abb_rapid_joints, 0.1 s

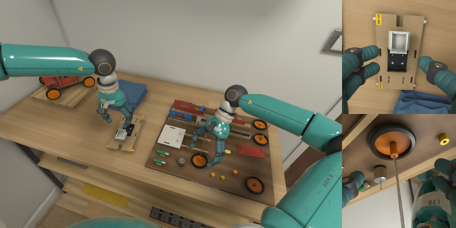R joints 108 84 -78 105 -49 84 6, 423 -208 67, -39 38 -84, -79 -61 9, 84, tips 0 -51 146, 12 50 147, -12 50 147. L joints 149 58 -108 99 -60 76 144, 506 103 134, 0 0 -100, 13 99 0, 46, tips 0 32 146, 12 -31 146, -12 -31 146. Torso joints 353. Base. Camera 63 -92 621, 71 0 -71, 3 -100 3
T_ROB_R: MoveAbsJ [108.0,83.5,-78.0,104.8,-49.4,83.6,5.8], vmax, fine, tool0;
T_ROB_R: g_MoveTo 83.5;
T_ROB_R: Set_thumb [0.0,-51.0,145.5];
T_ROB_R: Set_index [11.5,49.7,146.6];
T_ROB_R: Set_middle [-11.5,49.6,146.6];
T_ROB_L: MoveAbsJ [148.6,58.0,-107.8,99.2,-60.2,76.3,144.4], vmax, fine, tool0;
T_ROB_L: g_MoveTo 46.2;
T_ROB_L: Set_thumb [0.0,32.2,145.6];
T_ROB_L: Set_index [11.5,-31.2,146.4];
T_ROB_L: Set_middle [-11.5,-31.1,146.4];
Set_torso [353.5];
Set_base [0.0,0.0,0.0];

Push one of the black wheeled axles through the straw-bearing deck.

T_ROB_R: MoveAbsJ [107.9,83.5,-78.0,104.7,-49.4,83.6,5.8], vmax, fine, tool0;
T_ROB_R: g_MoveTo 84.0;
T_ROB_R: Set_thumb [0.0,-51.2,145.5];
T_ROB_R: Set_middle [-11.5,49.7,146.6];
T_ROB_L: MoveAbsJ [146.6,57.8,-108.5,100.6,-62.1,73.8,145.3], vmax, fine, tool0;
T_ROB_L: g_MoveTo 40.6;
T_ROB_L: Set_thumb [0.0,29.2,145.1];
T_ROB_L: Set_index [11.5,-29.7,146.3];
T_ROB_L: Set_middle [-11.5,-29.7,146.3];
Set_base [0.0,0.2,0.0];
